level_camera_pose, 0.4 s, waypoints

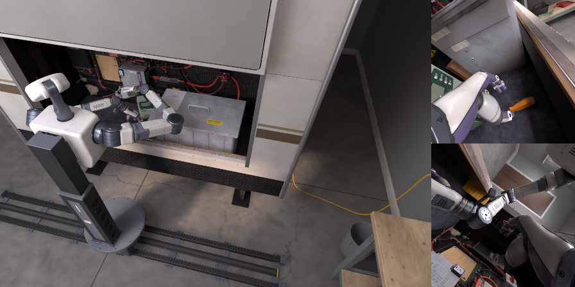R -589 1111 1474, -55 19 82, -80 19 -58, 53, tips 15 13 124, 24 81 125, 6 81 125, -10 40 66, -22 39 60. L -568 1405 1443, 0 98 -21, -100 0 -4, 50, tips 15 -14 125, 23 -79 125, 7 -79 125, -10 -40 66, -21 -39 60. Base. Camera 1536, 2 74 67, 100 -2 0
R353778619445519582420519442053t500500500i500500500m500500500r500500500l500500500 L358851611500598479400500496050t500500500i500500500m500500500r500500500l500500500 B500500500

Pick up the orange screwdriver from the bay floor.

R353778619445519582420518442053 L360872607500598479400500496042t500493499i500502500m500502500r500500499l500501500
